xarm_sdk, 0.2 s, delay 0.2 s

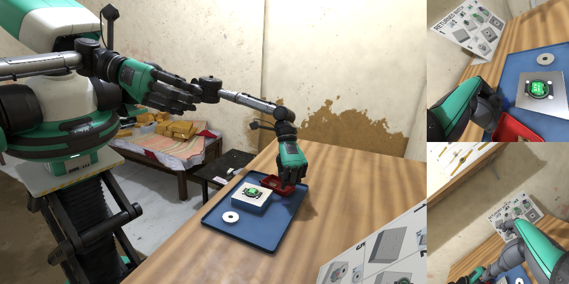R 450 116 399, 43 83 -35, 88 -48 -6, 96, tips 15 -12 123, 21 106 124, 4 106 125, -13 107 122, -28 104 102. L 553 395 59, -4 -4 -100, -75 67 0, 0, tips 22 -44 81, 17 -49 125, 6 -44 74, -10 -40 66, -22 -39 60. Base. Camera 851 -250 502, -62 68 -39, 75 66 -3
right.set_servo_cartesian([449.8, 115.8, 399.0, -170.2, -69.1, 52.1])
right.set_gripper_position(850)
right.move_thumb(14.9, -12.0, 123.1)
right.move_index(21.1, 105.6, 124.2)
right.move_middle(3.9, 106.3, 125.3)
right.move_ring(-12.6, 106.7, 121.6)
right.move_little(-28.1, 104.3, 102.2)
left.set_servo_cartesian([552.8, 395.3, 58.5, 179.8, -3.1, -131.7])
left.set_gripper_position(0)
left.move_thumb(21.8, -44.4, 81.0)
left.move_index(17.1, -48.5, 124.7)
left.move_middle(6.0, -43.5, 74.5)
left.move_ring(-10.3, -40.3, 66.4)
left.move_little(-22.3, -38.9, 59.6)
base.move(0.0, 0.0, 0.0)

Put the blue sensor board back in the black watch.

right.set_servo_cartesian([449.9, 115.8, 399.0, -170.2, -69.2, 52.2])
left.set_servo_cartesian([562.7, 392.9, 27.3, 179.8, -0.3, -134.0])
left.move_thumb(21.8, -44.2, 81.0)
left.move_index(17.0, -47.6, 124.7)
left.move_middle(6.0, -42.8, 74.7)
left.move_ring(-10.3, -40.3, 66.3)
left.move_little(-22.0, -38.9, 60.1)
base.move(0.1, 0.0, 0.0)
